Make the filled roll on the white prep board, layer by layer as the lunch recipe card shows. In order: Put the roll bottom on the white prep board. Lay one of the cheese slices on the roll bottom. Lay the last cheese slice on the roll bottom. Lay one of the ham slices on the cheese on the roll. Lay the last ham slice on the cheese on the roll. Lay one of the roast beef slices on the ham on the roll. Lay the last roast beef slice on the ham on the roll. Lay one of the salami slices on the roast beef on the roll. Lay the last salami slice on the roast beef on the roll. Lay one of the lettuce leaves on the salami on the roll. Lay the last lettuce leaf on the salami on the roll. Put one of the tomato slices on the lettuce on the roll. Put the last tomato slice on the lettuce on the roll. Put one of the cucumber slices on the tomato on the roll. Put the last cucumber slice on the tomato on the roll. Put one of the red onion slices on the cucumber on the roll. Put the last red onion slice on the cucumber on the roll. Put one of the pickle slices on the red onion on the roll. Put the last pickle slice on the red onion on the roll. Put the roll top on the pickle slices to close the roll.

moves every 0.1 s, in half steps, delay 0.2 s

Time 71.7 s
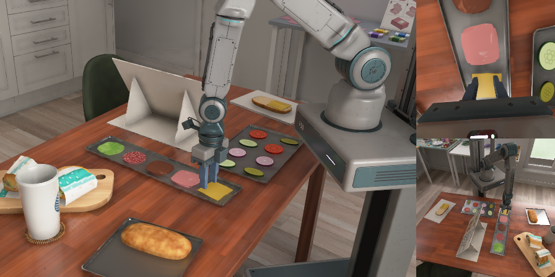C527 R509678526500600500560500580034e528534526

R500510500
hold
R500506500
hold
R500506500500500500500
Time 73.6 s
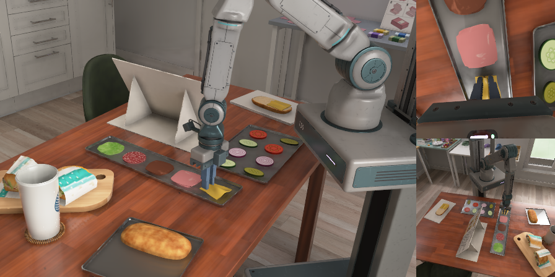C527 R508680526500600500563500578012e527536527

R502506501500500500497
hold
R502508501501500498497
hold
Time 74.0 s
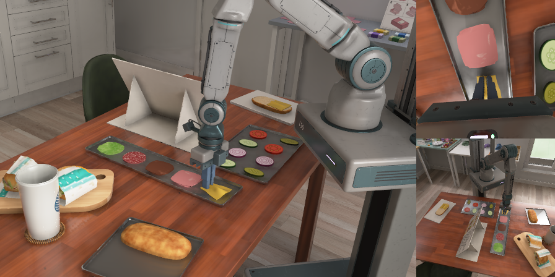C527 R508680526499600500563501578006e527536527

hold
hold
hold
R502506501500500500505
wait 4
R502488501
R503466503
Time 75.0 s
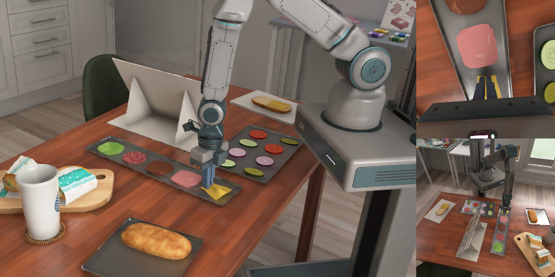C527 R508680526500600500563500578004e527536527

R507442520
R514428541
R521442570
R528462590
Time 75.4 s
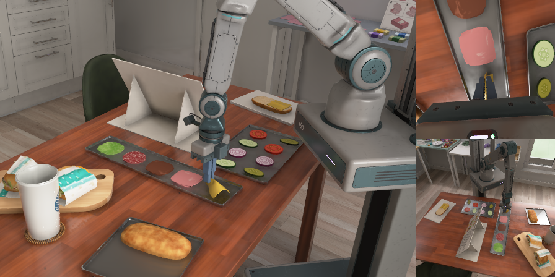C527 R509675527500600500563500578004e531530528

R531478601
R532482604
R534486604500502500500
R532486604
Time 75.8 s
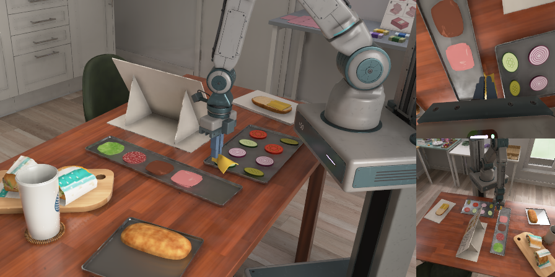C527 R515664545500600500563500578004e539521542

R532486604
R532486604
R534488604502502501500
R532488604
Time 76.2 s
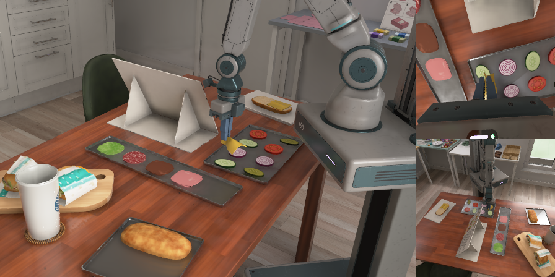C527 R522661567500600499563501577004e545518559

R532488604500502500500
R532490606
R532492606
R532494604
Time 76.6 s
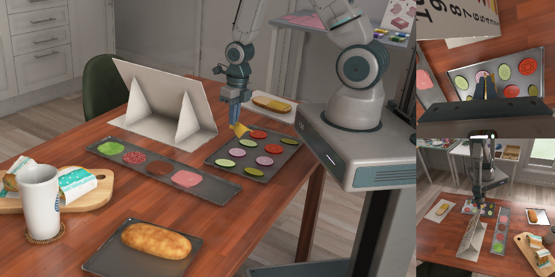C527 R529658589500600500564500577004e553517574

R534496604502502501500e542512559
R534498604
R532498604500502500500
R532500606
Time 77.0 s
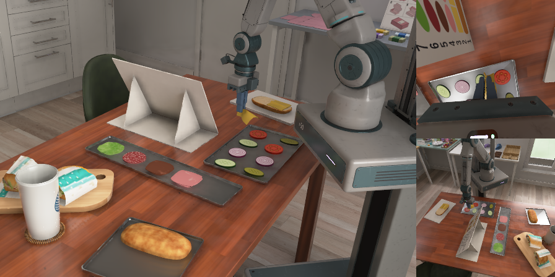C527 R537657612500600500565500576004e563518587

R532502604500502500500
R532502604
R532502604502502501500
R532502606
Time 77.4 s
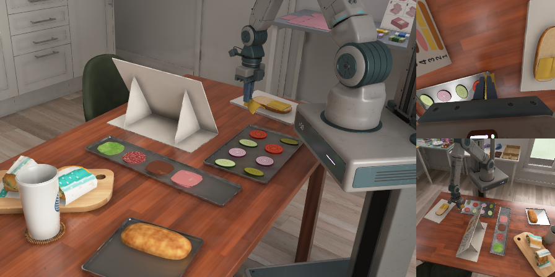C527 R544657634500600499566501575004e571523598

R534502606
R534504604500502500500
R534506604
R531510601
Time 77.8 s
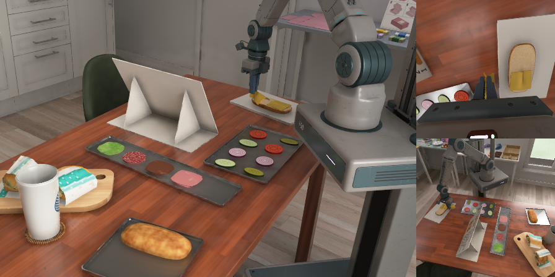C527 R550657654500600500566500575004e577530608

R528526590
R524542575
R515548545
R504540516502502501540
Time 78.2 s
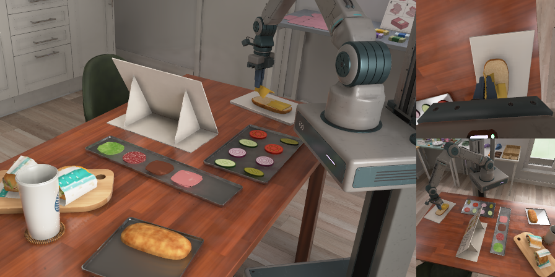C527 R558660677500600499567501574004e582541618

R500522500502500501540
R501508498502500501523
hold
hold
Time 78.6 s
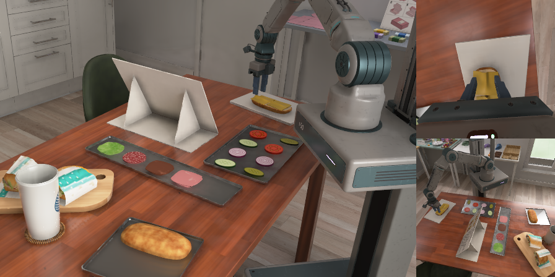C527 R560668683500600499567500574044e582549623

hold
hold
R499480496
R497464487
R496466453
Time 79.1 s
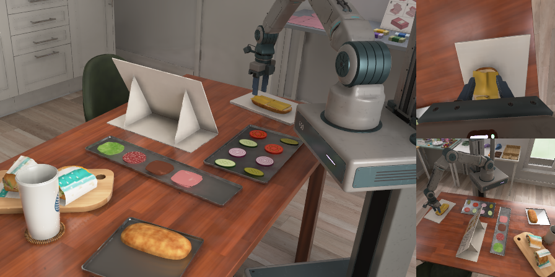C527 R560668683500600500567500574047e582549623

R492482419
R490492398500498500500
R487498391501496498497e488448460
R484500388
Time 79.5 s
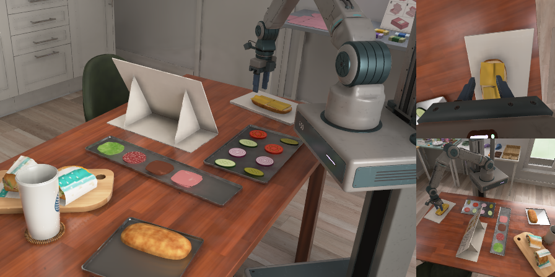C527 R559662674500600500567500574047e581540618

R482502390498496499500
R477502391
R475504392498496499496
R471504391
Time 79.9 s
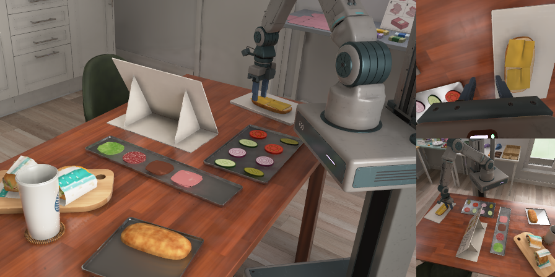C527 R556662654500600501566499575044e578530609

R469502392500496500497
R466504396500496500500
R463504397498496499500
R457506397498496499500
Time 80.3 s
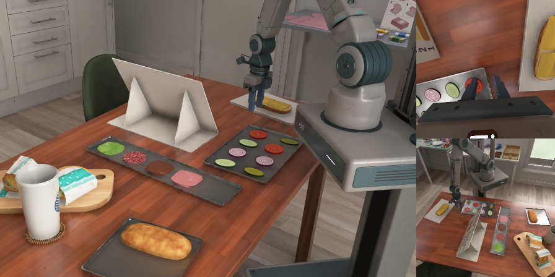C527 R549663628500600501563500577037e570524599

R455506397500496500495
R452508398500494500500
R450508402
R445508405498496499500
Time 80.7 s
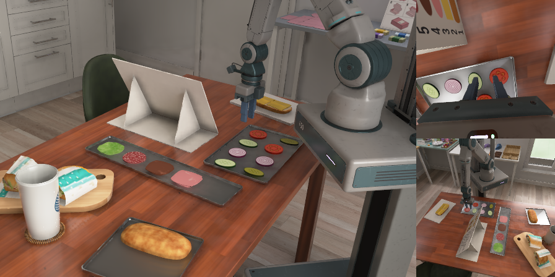C527 R540664606500600500561500579032e558522588

R442510406498496499500
R440510407500496500500
R437510409500496500500
R434510412500496500500
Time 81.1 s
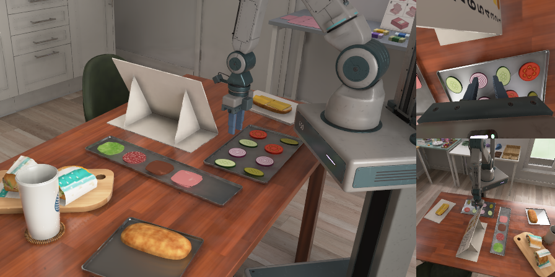C527 R529666585500600500558500581032e547522574

R432512414500496500500
R429514415500496500500
R426514418499496502500
R424514422498496501500
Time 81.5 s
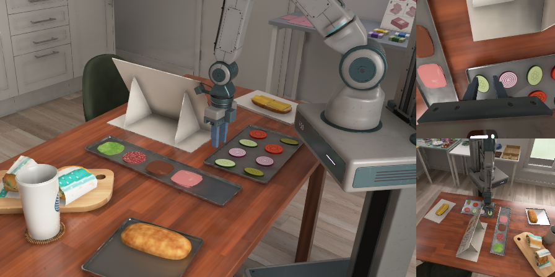C527 R515668567501600500556499583032e536525558

R421512423498496499500
R424512428500498500500
R430514436
R452518456
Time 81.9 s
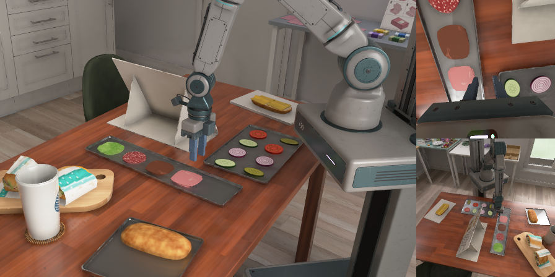C527 R498671550501600500554500584032e529531544

R473522478
R489518493
R495508497
hold
